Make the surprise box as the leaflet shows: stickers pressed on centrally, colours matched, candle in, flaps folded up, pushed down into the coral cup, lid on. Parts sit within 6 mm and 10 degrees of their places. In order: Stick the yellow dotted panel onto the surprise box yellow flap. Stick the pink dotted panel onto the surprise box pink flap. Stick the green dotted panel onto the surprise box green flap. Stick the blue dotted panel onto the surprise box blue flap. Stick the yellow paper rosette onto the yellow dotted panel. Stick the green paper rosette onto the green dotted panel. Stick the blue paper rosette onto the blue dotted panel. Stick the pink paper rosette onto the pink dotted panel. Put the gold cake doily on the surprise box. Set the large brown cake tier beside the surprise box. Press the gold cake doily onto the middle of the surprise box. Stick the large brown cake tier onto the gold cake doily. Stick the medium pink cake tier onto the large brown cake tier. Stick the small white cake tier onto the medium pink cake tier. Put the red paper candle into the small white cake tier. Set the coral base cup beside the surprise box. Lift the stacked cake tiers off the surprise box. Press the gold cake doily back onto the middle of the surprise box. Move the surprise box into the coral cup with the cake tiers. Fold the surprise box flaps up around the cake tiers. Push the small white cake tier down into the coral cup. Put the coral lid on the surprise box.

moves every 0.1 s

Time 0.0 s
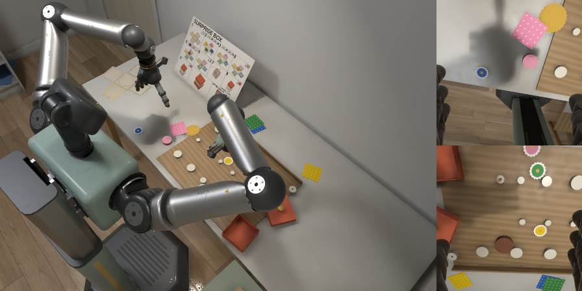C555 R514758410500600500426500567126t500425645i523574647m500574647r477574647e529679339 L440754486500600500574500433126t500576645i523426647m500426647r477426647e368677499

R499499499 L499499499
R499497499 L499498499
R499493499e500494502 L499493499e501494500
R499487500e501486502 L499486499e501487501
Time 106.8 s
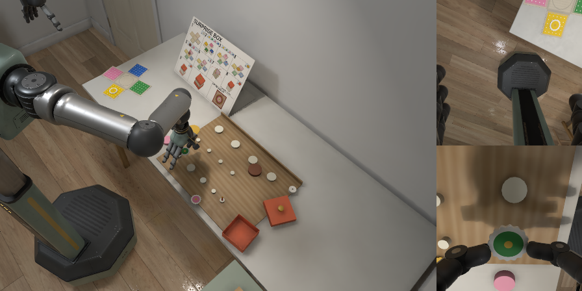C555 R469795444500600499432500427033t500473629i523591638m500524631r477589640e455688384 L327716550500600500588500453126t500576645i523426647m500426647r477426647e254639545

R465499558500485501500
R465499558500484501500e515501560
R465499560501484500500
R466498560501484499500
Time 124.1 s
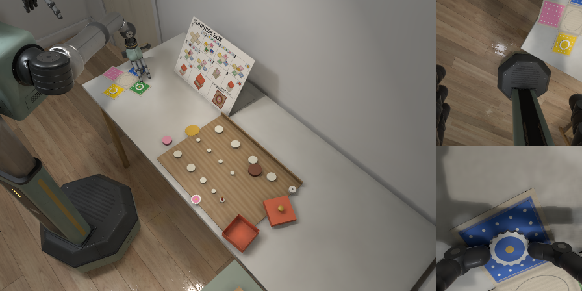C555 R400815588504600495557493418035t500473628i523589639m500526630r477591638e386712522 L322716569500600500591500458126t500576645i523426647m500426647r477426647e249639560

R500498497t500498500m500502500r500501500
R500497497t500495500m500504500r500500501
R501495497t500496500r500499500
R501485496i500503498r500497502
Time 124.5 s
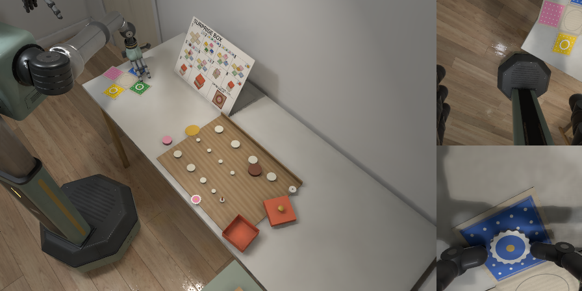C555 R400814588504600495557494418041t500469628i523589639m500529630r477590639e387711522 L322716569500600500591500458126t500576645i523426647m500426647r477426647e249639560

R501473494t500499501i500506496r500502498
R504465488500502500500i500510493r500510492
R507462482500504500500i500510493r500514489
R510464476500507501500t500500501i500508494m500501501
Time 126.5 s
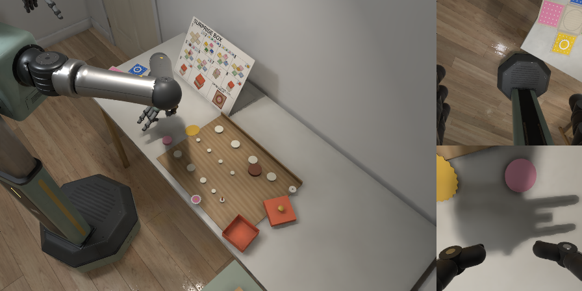C555 R445795484497600500411498454045t500468629i523601631m500531631r477603629e462689421 L322716569500600500591500458126t500576645i523426647m500426647r477426647e249639560

R526499438499530499500
R526499438499531500500
R526500439500530500500e472491445
R526500438500530499500e470493448
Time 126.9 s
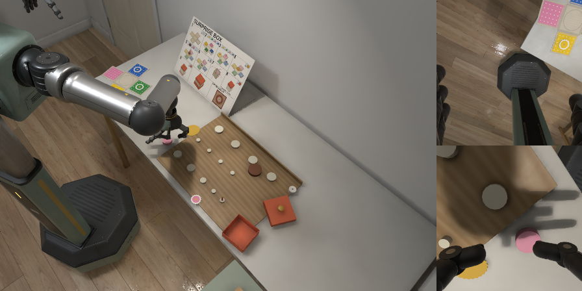C555 R457795457498600500400498499045t500468629i523601631m500531631r477603629e452685395 L322716569500600500591500458126t500576645i523426647m500426647r477426647e249639560

R525499439500531499500e469494456
R526498439500531499500
R525499439500530499500
R525500438499529499500
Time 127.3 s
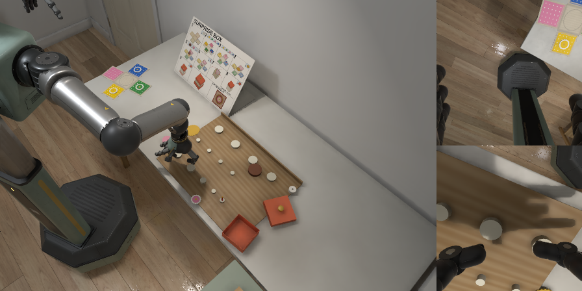C555 R469795430499600501410499544045t500468629i523601631m500531631r477603629e438681377 L322716569500600500591500458126t500576645i523426647m500426647r477426647e249639560

R525503440500524499500e480499483
R524507441500520500500e484502486
R520515452500513500500e495505496
R516523463500507499500e504506504
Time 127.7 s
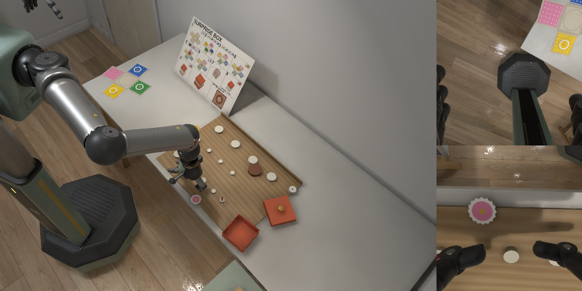C555 R479799406499600501428499569045t500468629i523601631m500531631r477603629e432681371 L322716569500600500591500458126t500576645i523426647m500426647r477426647e249639560

R511524475499503499500e506509504
R506519486e507509505
R502511493e506503504
Re503500501
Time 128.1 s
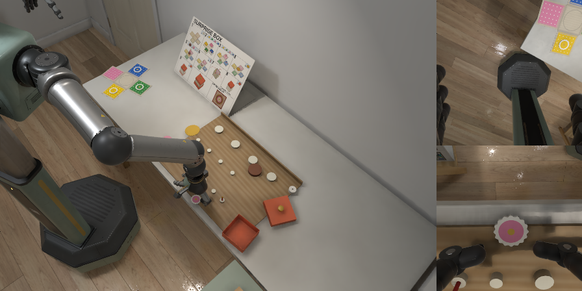C555 R483807398500600500430500571045t500468629i523601631m500531631r477603629e434684374 L323716569500600500591500458126t500576645i523426647m500426647r477426647e249639560

R498499499
hold
hold
hold
R499499501
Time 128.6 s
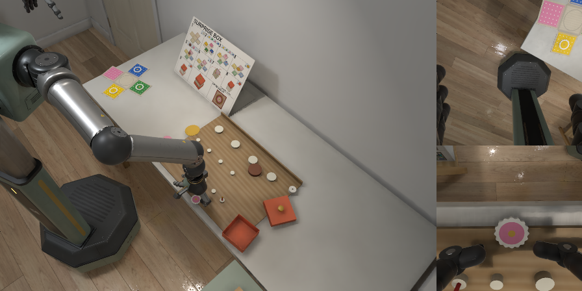C555 R483807398500600500430500571045t500468629i523601631m500531631r477603629e434684373 L322716569500600500591500458126t500576645i523426647m500426647r477426647e249639560

R498500502
hold
R498499501
hold
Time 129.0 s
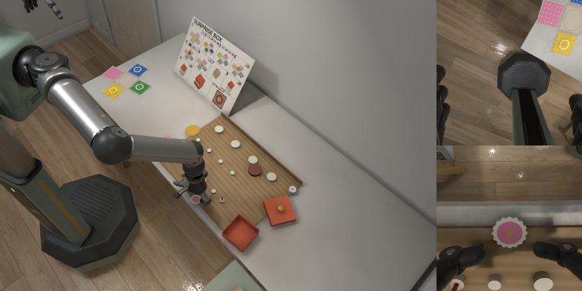C555 R482808399500600500430500571045t500468629i523601631m500531631r477603629e434684374 L322716569500600500591500458126t500576645i523426647m500426647r477426647e249639560

hold
R498504499501503500500
R498509499501506500500
R498510500500505500500
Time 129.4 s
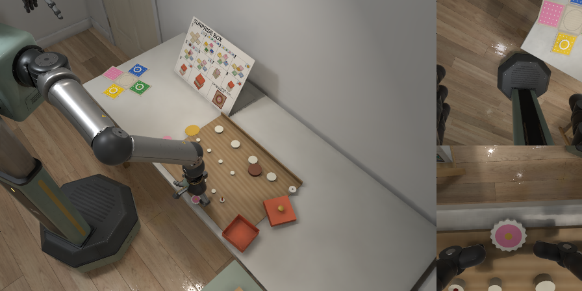C555 R482810399500600501433499574045t500468629i523601631m500531631r477603629e435685374 L322716569500600500591500458126t500576645i523426647m500426647r477426647e249639560

R498509500500503500500
R498508499
R499506499
R499505500
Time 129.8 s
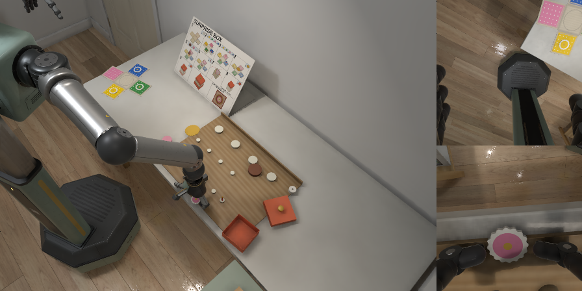C555 R482814399500600501435499576045t500468629i523601631m500531631r477603629e436687375 L322716569500600500591500458126t500576645i523426647m500426647r477426647e249639560

R499504500
hold
R499503499
hold
Rt500500501
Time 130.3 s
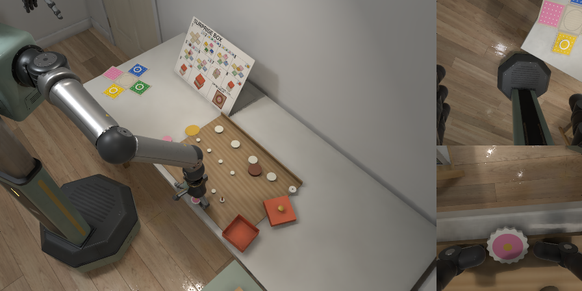C555 R482814399500600500435500576045t500468628i523601631m500531630r477603629e437687376 L322716569500600500591500458126t500576645i523426647m500426647r477426647e250639560

Rt500503501i500502498m500499501
R499500499t500506501m500495501
R499497499m500492501
Rt500505500m500495500
Rt500504500i500502498m500495500
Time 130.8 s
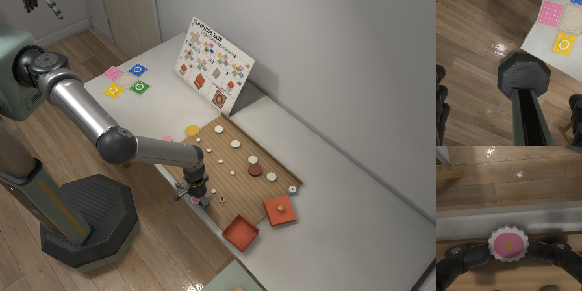C555 R482814399500600501435499576035t500473629i523601631m500525631r477603629e436687375 L323716569500600500591500458126t500576645i523426647m500426647r477426647e250639560

Rt500499500m500499500
Rt500501499i500500499m500495498r500497502
Rt500502498i500497502m500495498r500494505
Rt500503498i500496503m500494498r500494505
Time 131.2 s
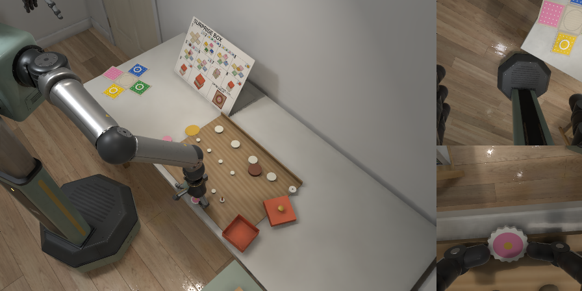C555 R482814399500600501435499576034t500472629i523596635m500524630r477599632e436687375 L322716569500600500591500458126t500576645i523426647m500426647r477426647e249639560

Rt500504498i500496503r500494505
Ri500498502r500494505
Ri500499501r500493505
hold
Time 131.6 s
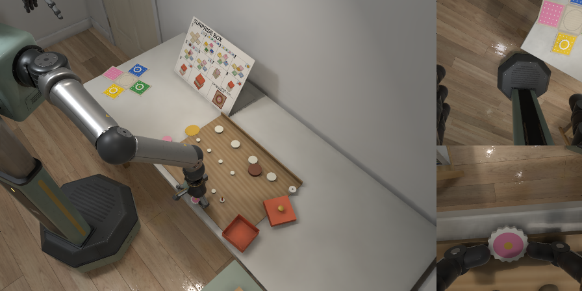C555 R482814399499600501435499576034t500473629i523592638m500524631r477595635e436687375 L322716569500600500591500458126t500576645i523426647m500426647r477426647e249639560

R499497499
R499485499t500503499i500499500r500493504
R498472502i500500499m500495498r500493504e489491490
R492462513500498500500i500501499r500493504e486489489
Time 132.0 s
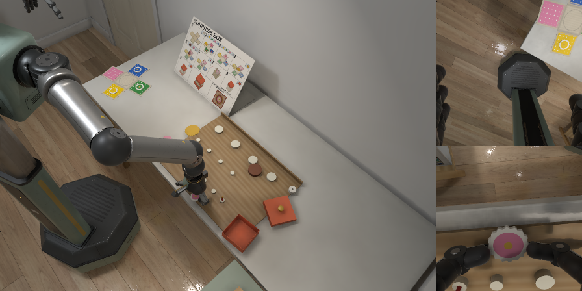C555 R482805400500600501434499576034t500473629i523590639m500524631r477588640e434685373 L323716569500600500591500458126t500576645i523426647m500426647r477426647e249639560

R486458526500496500500i500498501r500497502
R480469541500492500500t500502499i500495503r500499501
R475484553499488500500i500496502r500501500
R474494560499485500500m500496499r500502499e518504514
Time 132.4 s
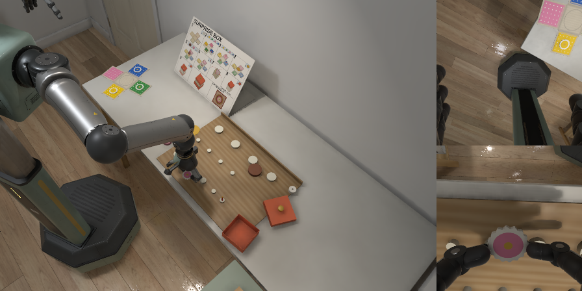C555 R473794419500600500424500565034t500472629i523587640m500524630r477587641e432680372 L322716569500600500591500458126t500576645i523426647m500426647r477426647e249639560

R474499560500483500500e523507520
R472500560500481500500i500501499e527507526
R471499559500481500500r500501499e530507532
R471498559500481500500i500501499e531509538
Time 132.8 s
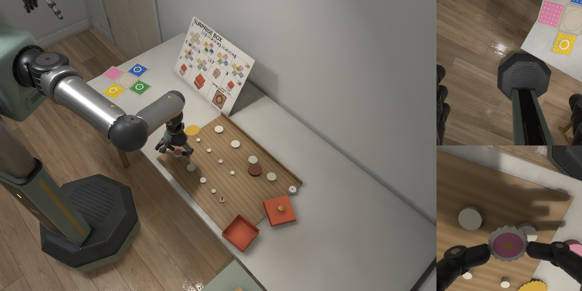C555 R461794446500600500409500542034t500472629i523587640m500524631r477588640e444684383 L323716569500600500591500458126t500576645i523426647m500426647r477426647e250639560

R470499559500481500500r500501499
R468500557500482500500
R466499556500482501500
R464499555500481500500
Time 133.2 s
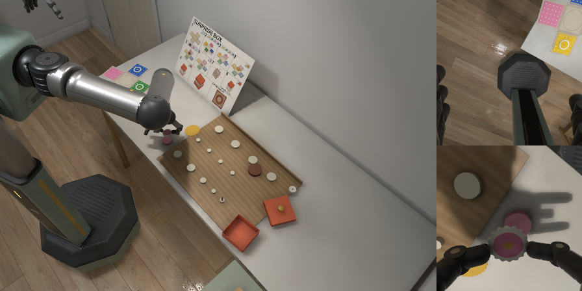C555 R448794471500600500401500515034t500472629i523588639m500524631r477588639e457687404 L323716569500600500591500458126t500576645i523426647m500426647r477426647e249639560

R461499554500481500500
R460499553500481500500
R460499553501481500500e509506573
R459499552501481500500
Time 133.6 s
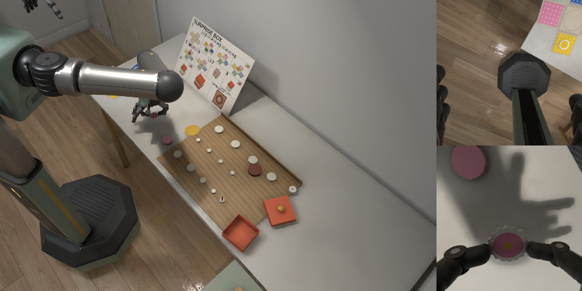C555 R433795491500600500401500489034t500472629i523588639m500524631r477588639e464691434 L322716569500600500591500458126t500576645i523426647m500426647r477426647e249639560

R460498552500482500500
R459499552500482501500
R460499552500482500500
R459499553501481500500e477502569
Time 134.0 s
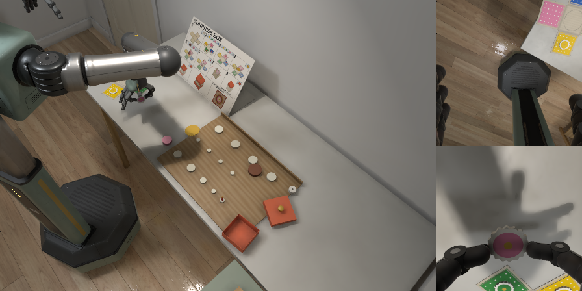C555 R413795518500600500409500459034t500472629i523588639m500524631r477588639e460694466 L322716569500600500591500458126t500576645i523426647m500426647r477426647e249639560

R460499551500481500500e472491567
R461498552500481500500e466490564
R460498553501481500500e462495558
R460499552501481500500
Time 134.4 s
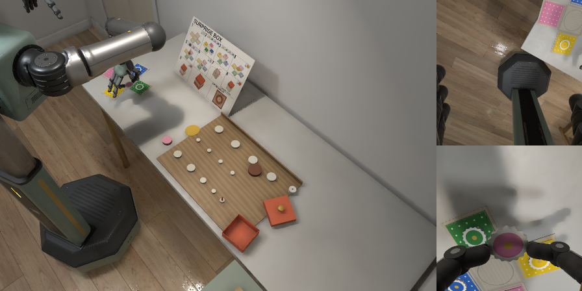C555 R396795541500600500425500434034t500472629i523588639m500524631r477588639e446691493 L322716569500600500591500458126t500576645i523426647m500426647r477426647e249639560

R461499550501482500500
R461499551501483501500
R461502551500484501500
R462507549500486500500
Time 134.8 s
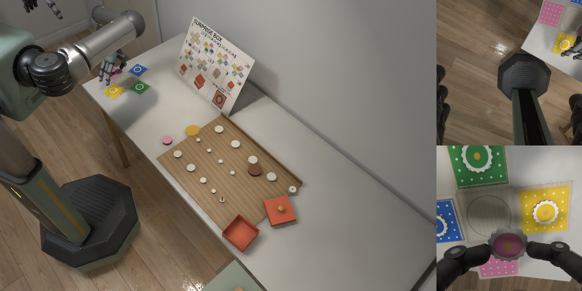C555 R382795562500600499442499419034t500472629i523588639m500524631r477588639e425692512 L322716569500600500591500458126t500576645i523426647m500426647r477426647e249639560

R464513545501490500500
R472520536501494500500
R481525525
R489523515
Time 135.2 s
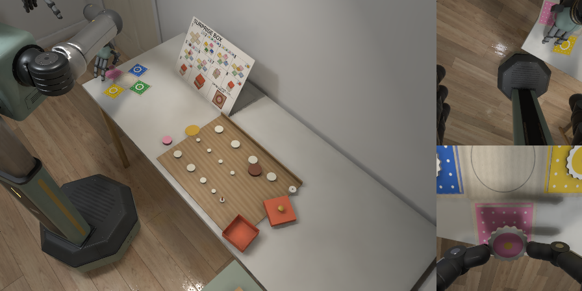C555 R368805579500600499451499413034t500472629i523588639m500524631r477588639e402698522 L322716569500600500591500458126t500576645i523426647m500426647r477426647e249639560

R494518508
R498510503501500500500
hold
R501499499501500500500
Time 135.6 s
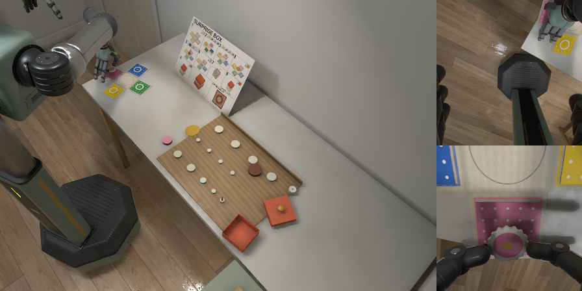C555 R367809581500600500451500413034t500472629i523588639m500524631r477588639e396702523 L322716569500600500591500458126t500576645i523426647m500426647r477426647e249639560

hold
R501499498
hold
R501502498499500501500
R502508498497500502500
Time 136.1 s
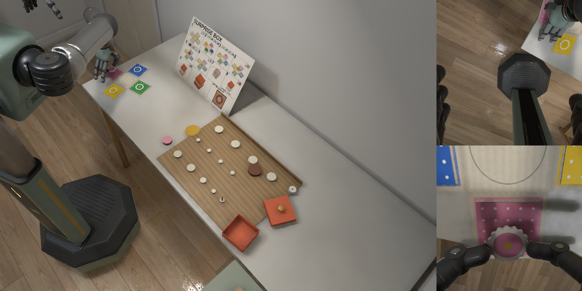C555 R367809581500600499451499413034t500472629i523588639m500524631r477588639e397702523 L322716569500600500591500458126t500576645i523426647m500426647r477426647e249639560

R502511498496500502500
R500510498
R500508498499500501500
R501507498
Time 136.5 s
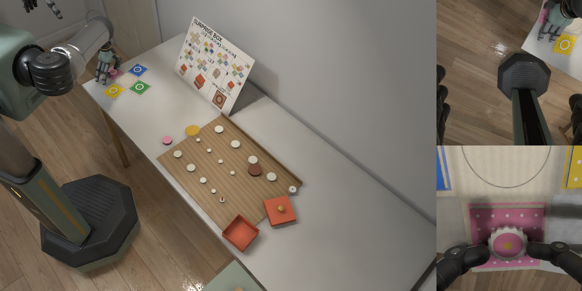C555 R368814581498600495451495413034t500472629i523588639m500524631r477588639e392706523 L322716569500600500591500458126t500576645i523426647m500426647r477426647e249639560

R501507498
R500507497
R500506497
hold
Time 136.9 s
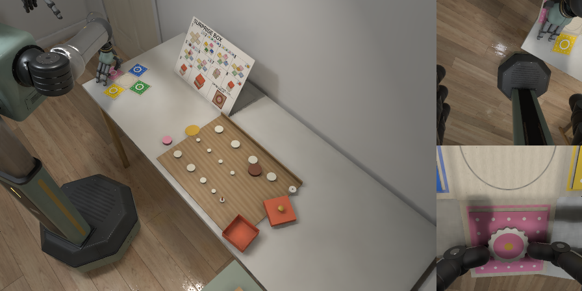C555 R368816581497600496451495413034t500472627i523588639m500525630r477589639e390707523 L322716569500600500591500458126t500576645i523426647m500426647r477426647e249639560

hold
R501502497t500501501i500499501m500496499
R501500498500500500500i500500501m500498500
R502499498t500499500i500499500m500501500
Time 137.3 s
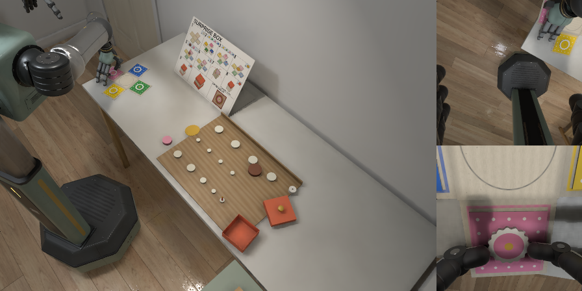C555 R368815581498600495451495413034t500473627i523588639m500525630r477589639e390707523 L322716569500600500591500458126t500576645i523426647m500426647r477426647e249639560

Ri500500499
R501498498t500498500m500501500
R500495498t500498500i500501500m500502500
R500485498t500496500i500502499m500504500r500502499
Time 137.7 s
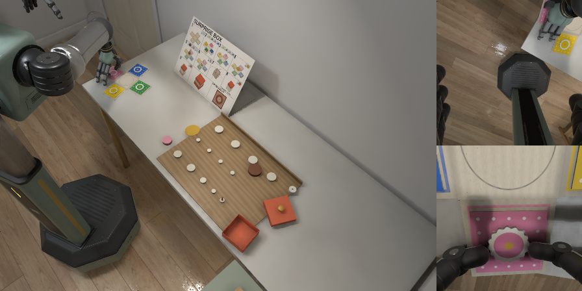C555 R368815581498600495451495413036t500471627i523588639m500526630r477589639e391707523 L322716569500600500591500458126t500576645i523426647m500426647r477426647e249639560

R502473497t500496501i500506497r500508495
R508460492500503500500t500497501i500508495m500503500r500509494
R516453485500507500500i500508494r500510493e539469495
R531463473500513500500t500499501i500508494r500507494e553474486
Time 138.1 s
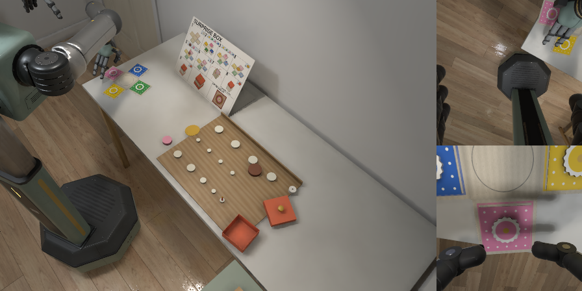C555 R371799578498600496447495415043t500468628i523596635m500529630r477597634e404696522 L322716569500600500591499458126t500576645i523426647m500426647r477426647e249639560

R544480462499518501500i500507495r500505496e560482477
R551492456498521501500i500504497r500502498e560489469
R552497455499522501500i500502498m500501500r500504497e557497464
R551500455499523501500r500502498e553502458
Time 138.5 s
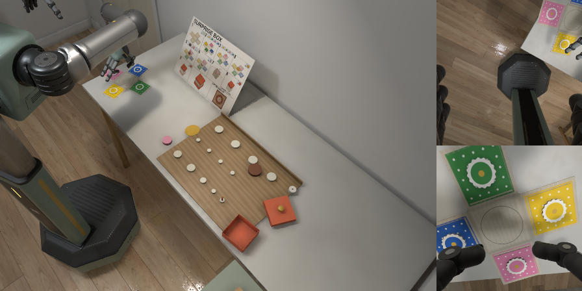C555 R392794561495600496424494435044t500467629i523601630m500530630r477601631e431691508 L322716569500600500591500458126t500576645i523426647m500426647r477426647e249639560

R550499455499523501500e548500454
R551499454499523501500
R551500454499523501500
R551500455499523501500
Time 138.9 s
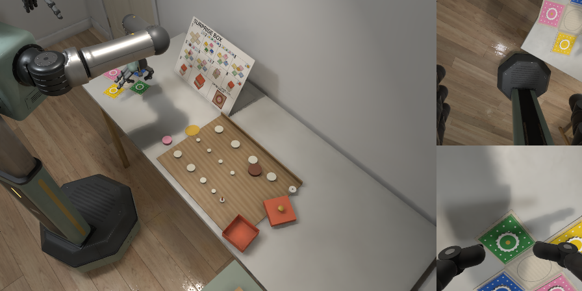C555 R414794541492600498406492466045t500467629i523602629m500530630r477602629e452691485 L322716569500600500591500458126t500576645i523426647m500426647r477426647e249639560

R550500456499523501500
R550500455499523501500
R550499455500523501500e518497443
R549499456500523501500e513498443
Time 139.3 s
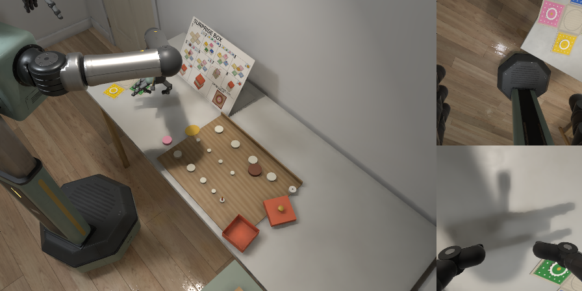C555 R433794524490600500401490496045t500467629i523602629m500530630r477602629e462690459 L322716569500600500591500458126t500576645i523426647m500426647r477426647e249639560

R549499455500523501500
R548499455500522501500
R549499455500522501500
R549503456500521500500
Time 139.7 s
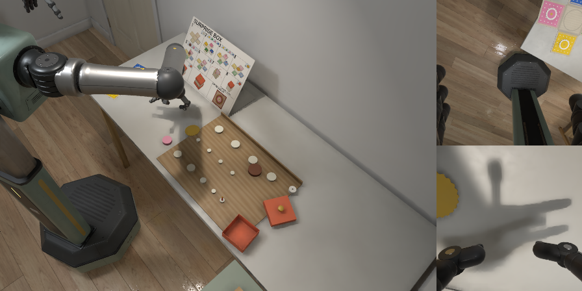C555 R455794505489599504405488530045t500467629i523602629m500530630r477602629e464690433 L322716569500600500591500458126t500576645i523426647m500426647r477426647e249639560

R546507459500519500500
R539516464500514500500
R529523473500507500500e499501494
R519525482500503500500
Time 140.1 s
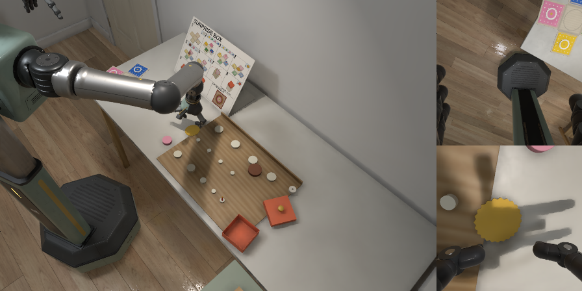C555 R475801486489599506416488553045t500467629i523602629m500530630r477602629e463690422 L322716569500600500591500458126t500576645i523426647m500426647r477426647e249639560

R511520490
R504512494
hold
hold
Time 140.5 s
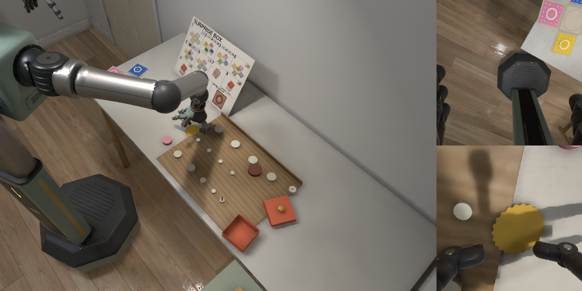C555 R479807484489599506417488554045t500467629i523602629m500530630r477602629e463691423 L322716569500600500591500458126t500576645i523426647m500426647r477426647e249639560

hold
hold
hold
R498505500
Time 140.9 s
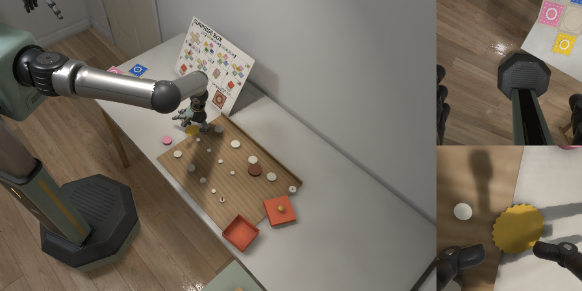C555 R479807484490599507417488554045t500467629i523602629m500530630r477602629e463691423 L322716569500600500591500458126t500576645i523426647m500426647r477426647e249639560

R498510500
R498511499
R498510499
R498508500
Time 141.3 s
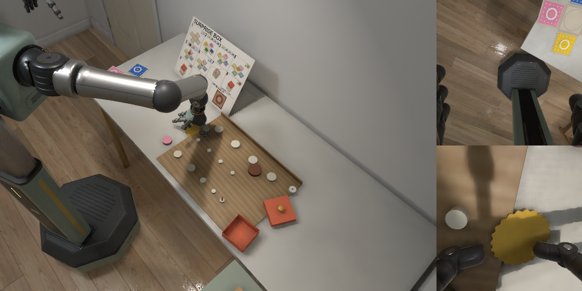C555 R478812484490599507417488554045t500467629i523602629m500530630r477602629e463693425 L322716569500600500591500458126t500576645i523426647m500426647r477426647e249639560

R499505500
R499504500
R499503500
R499503500
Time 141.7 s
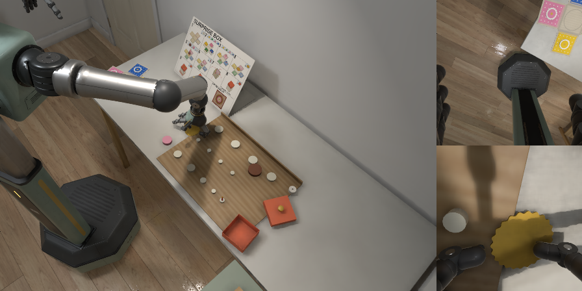C555 R478814483490599506417488554044t500468628i523602629m500530630r477602629e463694426 L322716569500600500591500458126t500576645i523426647m500426647r477426647e249639560

R498503500500500500500
Rt500499502
R498502500t500499503
hold
R498500500
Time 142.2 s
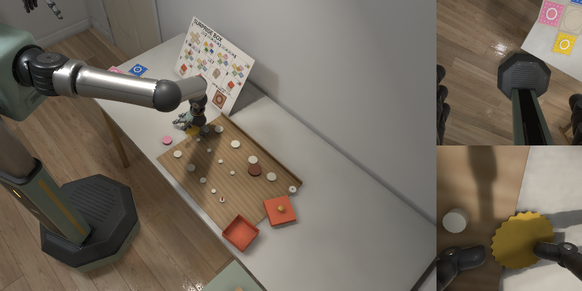C555 R478814483491599506417489554044t500468627i523602629m500530630r477602629e463694426 L322716569500600500591500458126t500576645i523426647m500426647r477426647e249639560

R498498500t500499503
R495498502t500499503
R492499504
R489499506
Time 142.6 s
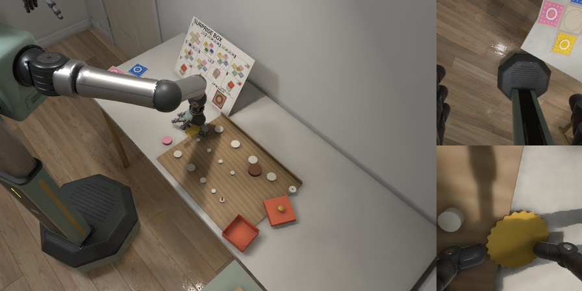C555 R477813484491599506417489554046t500467630i523602629m500530630r477602629e463694426 L322716569500600500591500458126t500576645i523426647m500426647r477426647e249639560

R488500506
R487501507
R487501507t500503500
R487501507t500504500
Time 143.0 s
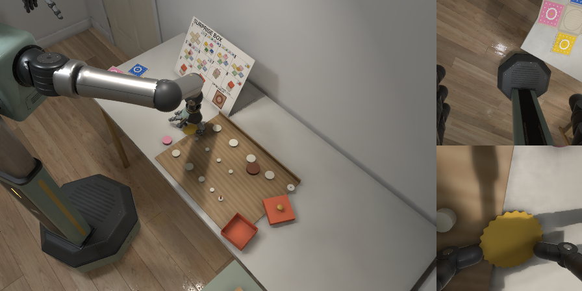C555 R473813487491599506417489555048t500465630i523602629m500530630r477602629e463694427 L322716569500600500591500458126t500576645i523426647m500426647r477426647e249639560

R489501506
R494500503t500504499
R499499500t500504499
R501496498t500505499
